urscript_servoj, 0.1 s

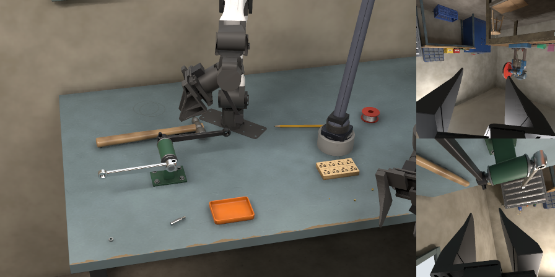R joints 29 -22 122 69 147 77, 296 -307 164, 49 -68 -54, 81 59 0, 45. L joints 5 -47 164 -8 95 -10, 350 297 112, 95 0 -31, 6 98 19, 75. Camera 1498 555 1128, -68 -45 -58, -55 84 0
servoj([0.4986, -0.3796, 2.1299, 1.1956, 2.5605, 1.3371]) # right
rq_move(102) # right
servoj([0.0840, -0.8289, 2.8541, -0.1331, 1.6517, -0.1696]) # left
rq_move(0) # left

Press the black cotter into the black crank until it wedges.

halt
